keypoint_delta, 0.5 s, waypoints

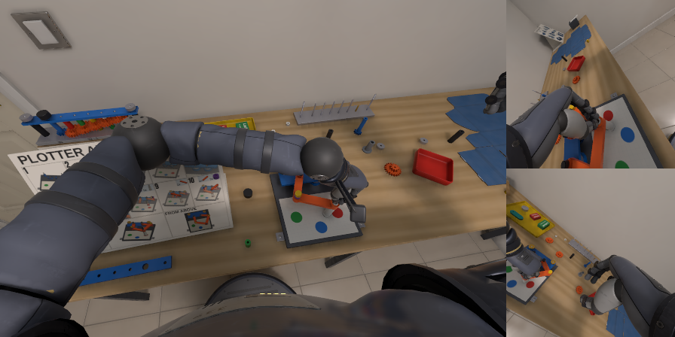R 382 206 234, 0 100 0, -21 0 98, 30, tips 16 24 124, 24 69 126, 7 70 125, -10 40 66, -22 39 59. L 220 480 231, 0 100 -1, -95 0 -32, 0, tips 15 -38 124, 24 -50 125, 6 -56 125, -10 -40 61, -21 -40 55. Base. Camera 1395, 0 83 56, 100 0 0

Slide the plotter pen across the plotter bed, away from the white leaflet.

R500500500501500496499500504t500500500m500500500r500500500l500500500 L508499500495501499503501502t501494498i499503499m500504498r500499498l500500499 B500500500
